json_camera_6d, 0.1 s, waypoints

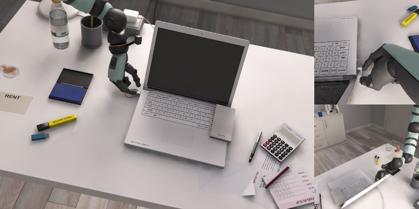R -76 -58 1227, 52 55 65, -52 81 -27, 6, tips 15 32 124, 22 62 125, 5 44 74, -11 40 66, -27 38 59. Base. Camera 1628, 11 -66 -74
{"arm": {"position": [-0.076, -0.058, 1.227], "rotation": [0.677, 0.204, -0.707, -0.523, 0.809, -0.267], "gripper": 0.006, "thumb": [0.015, 0.032, 0.124], "index": [0.022, 0.062, 0.125], "middle": [0.005, 0.044, 0.074], "ring": [-0.011, 0.040, 0.066], "little": [-0.027, 0.038, 0.059]}, "base": [0.000, 0.000, 0.000]}

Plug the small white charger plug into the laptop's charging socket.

{"arm": {"position": [-0.070, -0.058, 1.226], "rotation": [0.671, 0.200, -0.714, -0.514, 0.819, -0.255], "gripper": 0.005, "thumb": [0.014, 0.031, 0.124], "index": [0.022, 0.062, 0.125], "middle": [0.005, 0.044, 0.073], "ring": [-0.012, 0.040, 0.065], "little": [-0.027, 0.038, 0.059]}, "base": [0.000, 0.000, 0.001]}
